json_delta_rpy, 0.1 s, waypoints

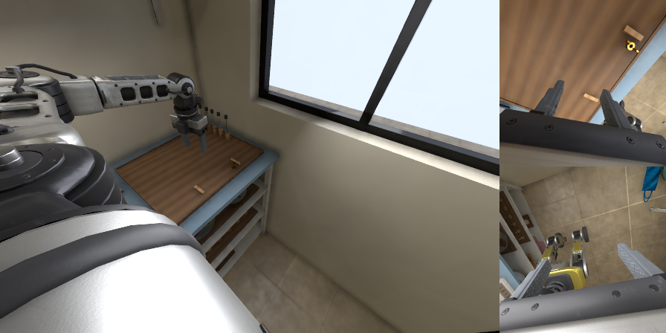R 249 -205 406, 0 0 -100, 0 -100 0, 110. L 345 552 150, -1 0 -100, 32 -95 -1, 60. Base. Head 43 44. Camera 100 56 541, 53 49 -69, 68 -73 0

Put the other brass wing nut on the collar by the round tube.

{"right": {"position": {"x": 0.2, "y": 0.1, "z": -0.1}}, "left": {"position": {"x": 51.7, "y": -30.8, "z": -30.9}, "rotation": {"roll": -0.3, "pitch": -0.3, "yaw": -12.8}}, "base": {"forward": -0.1, "left": 0.0, "turn_left": 0.0}, "head": {"pan": -0.4, "tilt": -0.1}}
